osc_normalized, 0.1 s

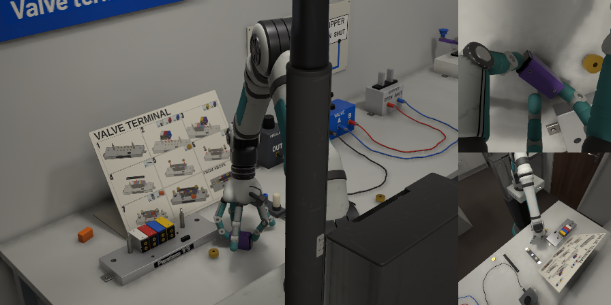R 480 -176 34, -14 17 -98, 94 34 -7, 50, tips 0 -33 146, 105 -34 136, 20 30 146, -17 23 144, -100 -33 140. Base. Camera -527 703 935, 68 -57 -45, -66 -75 -3

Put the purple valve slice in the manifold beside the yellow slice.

[-0.001, -0.001, 0.003, 0.000, 0.000, 0.000, 0.57, 0.000, 0.000, 0.000, -0.010, 0.003, 0.005, 0.000, 0.000, 0.000, 0.000, 0.000, 0.000, 0.000, 0.000, 0.000, 0.000, 0.000, 0.000]
